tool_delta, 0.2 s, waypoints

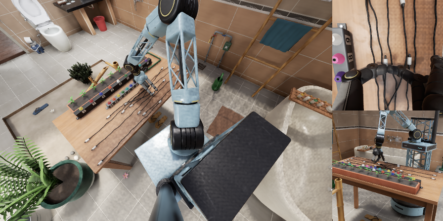R -187 777 696, 22 97 11, 72 -8 -69, 0, tips 0 -12 158, 30 115 165, 0 7 160, -30 115 165. Base. Camera 829, 0 87 49, 100 0 0

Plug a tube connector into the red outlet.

R492501533500499499501t500501499i500498501m500497499r500498501 B500500500
